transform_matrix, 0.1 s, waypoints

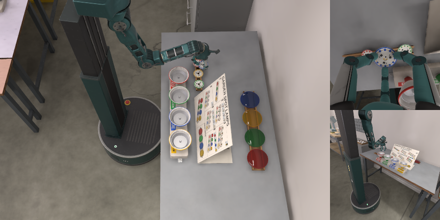R 481 176 126, 12 3 -99, -47 -88 -8, 43, tips 0 -28 153, 28 16 153, -25 14 153. Base. Camera 510 -1019 1741, -11 46 -88, 98 18 -3
matrix: 0.875 -0.470 0.116 0.481 -0.477 -0.879 0.029 0.176 0.089 -0.081 -0.993 0.126; gripper: 0.043; thumb: 0.000 -0.028 0.153; index: 0.028 0.016 0.153; middle: -0.025 0.014 0.153
base: 0.000 0.000 0.000

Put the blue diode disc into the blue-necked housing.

matrix: 0.854 -0.502 0.138 0.493 -0.509 -0.860 0.020 0.091 0.109 -0.087 -0.990 0.161; gripper: 0.028; thumb: 0.000 -0.016 0.149; index: 0.013 0.007 0.147; middle: -0.011 0.006 0.147
